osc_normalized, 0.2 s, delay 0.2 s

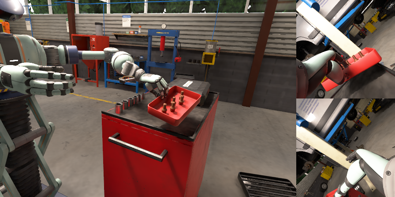R 574 -137 1249, 52 86 -3, 85 -52 -5, 96, tips 15 -12 123, 21 106 124, 4 106 125, -13 107 122. L 718 276 1098, 56 13 -82, -82 23 -52, 0, tips 15 -39 122, 26 -53 124, 4 -55 124, -12 -59 123. Camera 952 -461 1343, -36 88 -32, 92 40 6

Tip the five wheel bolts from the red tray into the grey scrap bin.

[0.000, 0.000, 0.000, 0.000, 0.000, 0.000, -1.00, 0.000, 0.000, 0.000, 0.000, 0.000, 0.000, 0.000, 0.000, 0.000, 0.000, 0.000, 0.000, -0.119, -0.259, 0.101, 0.123, -0.017, -0.020, 1.00, 0.007, 0.001, -0.001, 0.002, -0.025, 0.018, 0.000, 0.000, 0.000, 0.000, 0.000, 0.000]
